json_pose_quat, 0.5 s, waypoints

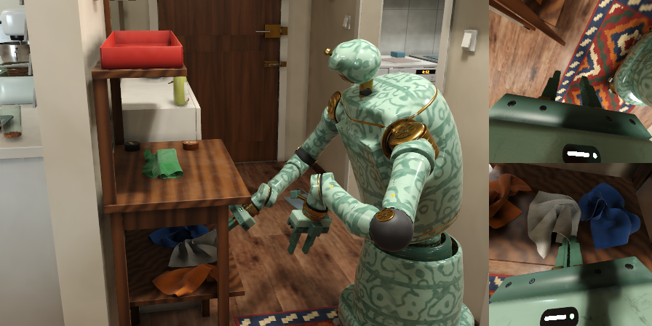R 613 -241 511, 80 2 -60, 21 -94 25, 2. L 447 158 631, 24 -19 -95, -96 -22 -20, 38. Base. Camera 848 1419 1324, -18 -93 -31, -98 19 0
{"right": {"position": [0.613, -0.241, 0.511], "rotation": [0.066, 0.880, 0.155, 0.444], "gripper": 0.002}, "left": {"position": [0.447, 0.158, 0.631], "rotation": [0.002, -0.765, 0.624, -0.156], "gripper": 0.038}, "base": [0.000, 0.000, 0.000]}

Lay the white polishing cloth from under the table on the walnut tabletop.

{"right": {"position": [0.535, -0.209, 0.589], "rotation": [0.143, 0.839, 0.408, 0.330], "gripper": 0.001}, "left": {"position": [0.458, 0.160, 0.624], "rotation": [-0.148, -0.722, 0.626, -0.253]}}
